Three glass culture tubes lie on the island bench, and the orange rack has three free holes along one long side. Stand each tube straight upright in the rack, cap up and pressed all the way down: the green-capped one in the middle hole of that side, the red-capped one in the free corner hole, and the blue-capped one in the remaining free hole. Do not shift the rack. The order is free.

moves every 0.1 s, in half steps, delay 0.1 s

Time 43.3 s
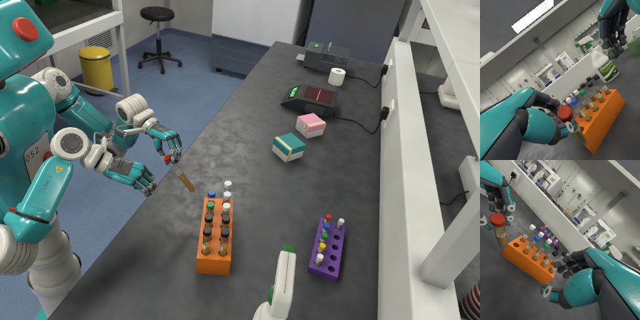C538 R460624380530594518595472485025t510513582i513548582m503548583r492548581l482550572e410625338 L470627406534580451421552531011t509482582i514461583m502461583r492467581l482465572e422652453

Le507492510
hold
hold
L498498500
hold
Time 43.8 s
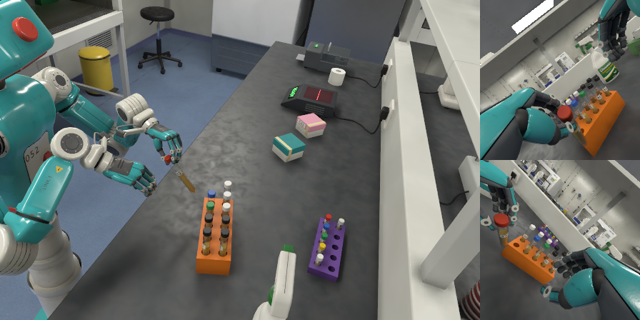C538 R460624380530594518595472485025t510513582i513548582m503548583r492548581l482550572e410625338 L471627406534580451421553531011t509482582i514461583m502461583r492467581l482465572e423651454

hold
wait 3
L496500504
hold
hold
hold
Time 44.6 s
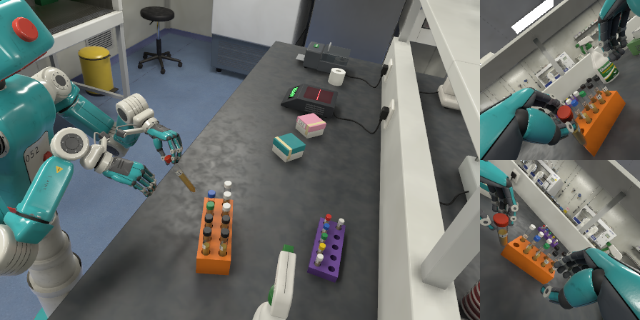C538 R460624380530594518595472485025t510513582i513548582m503548583r492548581l482550572e410625338 L471627406534580451421553531011t509482582i514461583m502461583r492467581l482465572e423651454

L508498499498500502500
L518500499496502502500
L534500496494504502500
L544500493492504503500e518482503
L542504493492504503500e519480511
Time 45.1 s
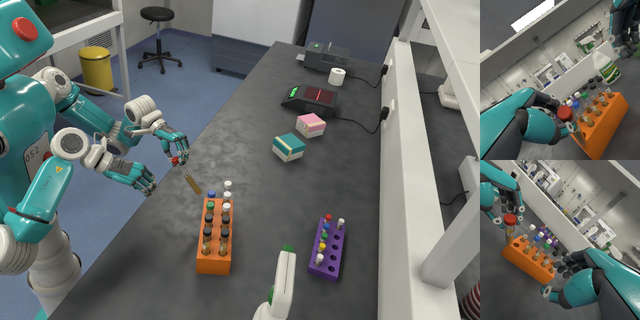C538 R460624380530594518595472485025t510513582i513548582m503548583r492548581l482550572e410625338 L476627405532579448420552531011t509482582i514461583m502461583r492467581l482465572e425649454

L530508498494502502500e512486507
L516510501496502502500
L506510500
L500510500
L498508500
